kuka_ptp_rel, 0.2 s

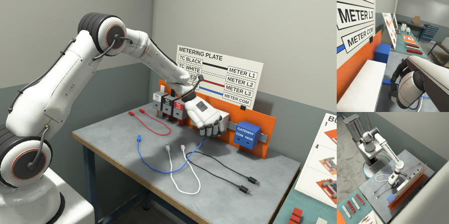R joints -1 39 84 -68 68 120, 762 -137 74, 36 -7 -93, -20 -98 -1, 0, tips 22 56 154, 28 76 157, 9 64 89, -14 60 80, -31 59 72. Torso joints 512. Base. Camera -100 -543 596, 72 55 -42, 63 -77 8

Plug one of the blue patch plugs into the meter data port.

PTP_REL {A1 0.29, A2 -1.55, A3 2.51, A4 -0.03, A5 -1.80, A6 0.41}
SET_base({forward 0.5, left -0.1, turn_left -0.01})
